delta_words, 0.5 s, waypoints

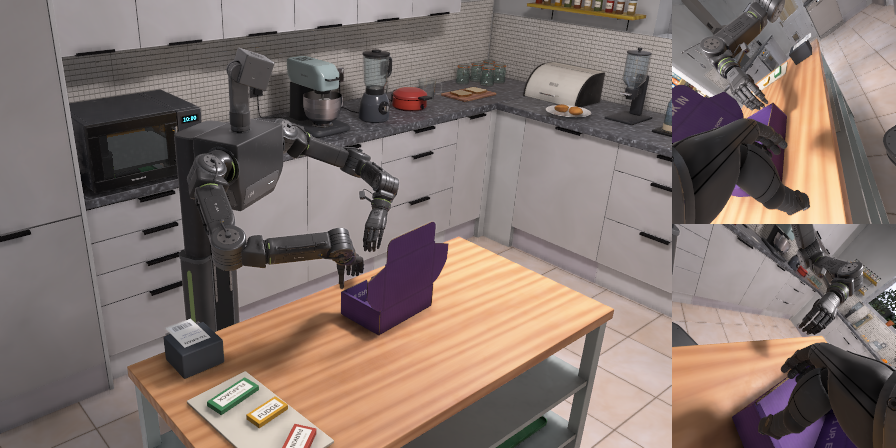R 41 988 1735, 1 100 7, 35 -7 94, 60, tips 12 3 105, 18 75 105, 3 75 105, -10 76 102, -23 77 91. L 124 988 1965, -3 100 -5, 33 6 94, 60, tips 13 -3 105, 18 -75 105, 4 -75 105, -11 -76 102, -23 -75 91. Base. Camera 1107, 1 42 91, 100 -1 0

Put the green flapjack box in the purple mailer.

R down 1 near 1 tipaway 0 close 1t500500500i500500500m500500500r500500500l501500500 L near 2 tipaway 0 close 1t500500500i500500500m500500500r500500500l500501500 B445362666
